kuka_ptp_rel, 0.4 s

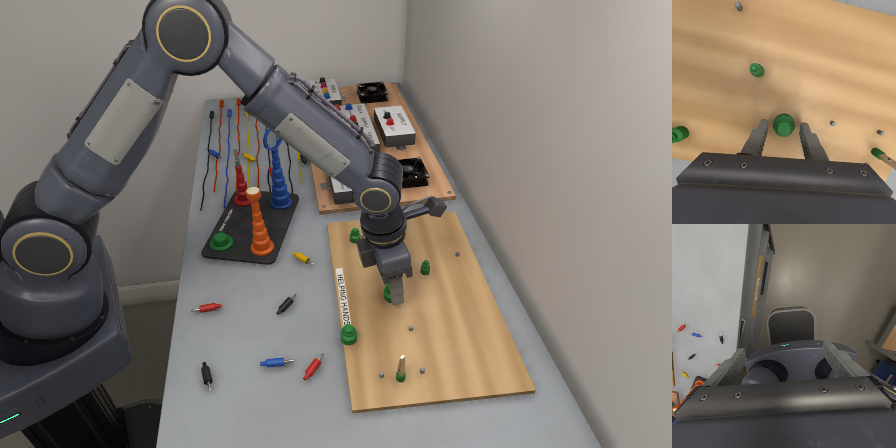R joints -61 23 -9 87 -9 87 55, 304 54 324, 0 0 -100, 0 -100 0, 110. L joints 78 25 12 91 -21 39 21, 219 664 36, 3 13 -99, 97 -24 0, 45. Torso joints 533. Base. Camera 710 338 671, -70 32 -64, 44 90 -3

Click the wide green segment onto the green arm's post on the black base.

L: PTP_REL {A1 0.04, A2 0.07, A3 -0.02, A4 -0.10, A5 0.00, A6 0.12, A7 -0.10}
L: GRIP(5.0)
